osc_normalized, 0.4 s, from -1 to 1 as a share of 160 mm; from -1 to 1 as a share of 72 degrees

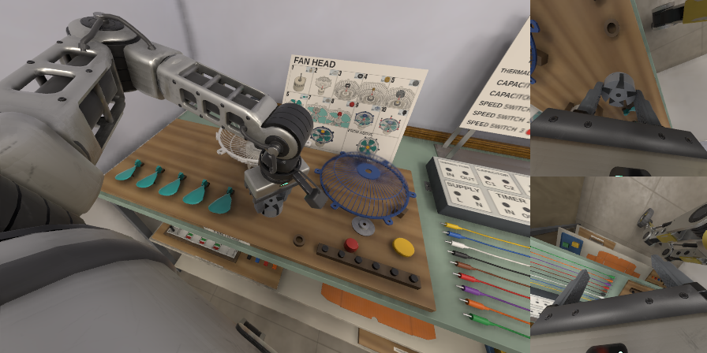R 206 -365 258, 0 0 -100, -76 65 0, 110. L 339 172 114, 8 15 -99, -88 48 0, 54. Base. Head 32 47. Camera 108 42 480, 58 36 -73, 53 -85 0

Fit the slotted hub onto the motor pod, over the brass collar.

[0.000, 0.000, 0.000, 0.000, 0.000, 0.000, -1.00, 0.061, 0.018, 0.461, -0.002, -0.003, -0.044, 0.19, 0.000, 0.000, 0.000, 0.000, 0.000]
